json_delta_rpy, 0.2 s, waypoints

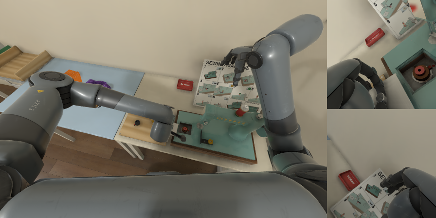R 507 -287 362, 3 -5 -100, 100 6 3, 96, tips 17 -13 122, 29 106 123, 6 107 125, -18 107 121. L 390 -41 84, 0 -1 -100, -97 24 -1, 2, tips 17 -32 107, 25 -56 108, 6 -45 63, -14 -42 57. Base. Camera 120 -2 695, 54 -1 -84, -3 -100 0

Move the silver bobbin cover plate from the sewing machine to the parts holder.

{"right": {"position": {"x": -0.9, "y": -0.1, "z": 0.8}, "rotation": {"roll": -0.4, "pitch": 0.0, "yaw": -0.2}, "thumb": {"thumb_x": -0.2, "thumb_y": 0.1, "thumb_z": 0.0}, "index": {"index_x": 0.0, "index_y": -0.1, "index_z": 0.0}}, "left": {"position": {"x": -5.4, "y": 49.8, "z": -14.1}, "rotation": {"roll": 0.3, "pitch": 0.3, "yaw": -1.2}, "grip": 0.00, "thumb": {"thumb_x": 0.8, "thumb_y": -5.1, "thumb_z": -2.1}, "index": {"index_x": -0.9, "index_y": 5.8, "index_z": -3.4}, "middle": {"middle_x": 0.0, "middle_y": 0.0, "middle_z": -0.1}, "ring": {"ring_x": 0.2, "ring_y": 1.3, "ring_z": 1.1}}, "base": {"forward": -0.2, "left": 0.0, "turn_left": 0.0}}
